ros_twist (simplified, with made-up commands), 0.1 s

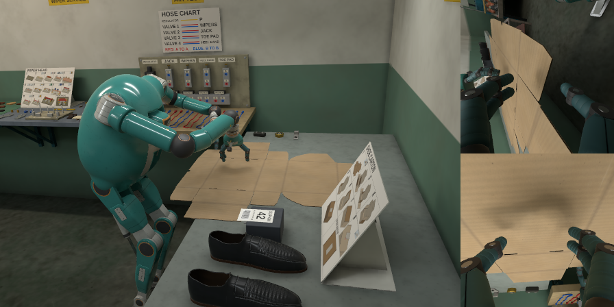R 478 73 47, -3 35 -94, -100 -1 3, 94, tips 0 -56 146, 12 55 147, -12 55 147. L 321 289 22, 19 -81 -56, -13 54 -83, 71, tips 0 45 146, 12 -44 147, -12 -44 146. Base. Camera 867 -1546 735, -23 90 -37, 97 23 -6

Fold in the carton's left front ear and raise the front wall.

right_twist: {linear: {x: 0.005, y: 0.001, z: -0.073}, angular: {x: 0.00, y: 0.00, z: 0.00}}
right_gripper: {position: 0.126}
right_thumb: {thumb_x: 0.000, thumb_y: -0.023, thumb_z: 0.000}
right_index: {index_x: 0.000, index_y: 0.031, index_z: -0.001}
right_middle: {middle_x: 0.000, middle_y: 0.032, middle_z: -0.001}
left_twist: {linear: {x: 0.000, y: 0.000, z: 0.000}, angular: {x: 0.00, y: 0.00, z: 0.00}}
left_gripper: {position: 0.072}
left_thumb: {thumb_x: 0.000, thumb_y: 0.000, thumb_z: 0.000}
left_index: {index_x: 0.000, index_y: 0.000, index_z: 0.000}
left_middle: {middle_x: 0.000, middle_y: 0.000, middle_z: 0.000}
cmd_vel: {linear: {x: 0.000, y: 0.000}, angular: {z: 0.00}}
